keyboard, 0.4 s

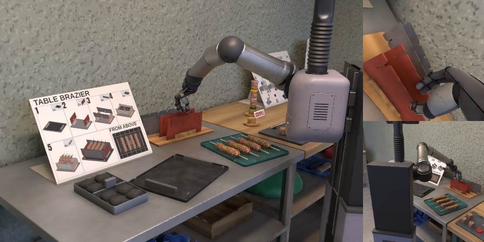R 21 515 1778, 19 97 17, -66 0 75, 22, tips 13 22 105, 20 57 105, 5 57 105, -9 34 55. Base. Camera 641, 1 30 95, 100 -2 0

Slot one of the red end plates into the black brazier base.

> d2 f7 w1 x1
